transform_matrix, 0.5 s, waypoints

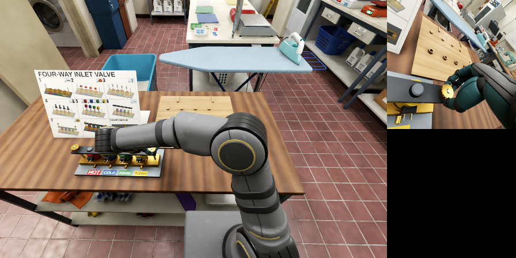R 359 314 968, 3 -2 -100, 81 -58 4, 16, tips 5 24 103, 21 54 105, 5 52 105. Base. Camera 17 159 1481, 65 1 -76, 1 -100 0
matrix: 0.579 0.815 0.031 0.359 0.815 -0.579 -0.023 0.314 0.000 0.038 -0.999 0.968; gripper: 0.016; thumb: 0.005 0.024 0.103; index: 0.021 0.054 0.105; middle: 0.005 0.052 0.105
base: 0.000 0.000 0.000

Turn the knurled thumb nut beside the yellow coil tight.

matrix: 0.863 0.504 0.021 0.359 0.505 -0.863 -0.030 0.316 0.003 0.037 -0.999 0.968; gripper: 0.000; thumb: 0.019 0.046 0.096; index: 0.017 0.040 0.101; middle: 0.005 0.044 0.101
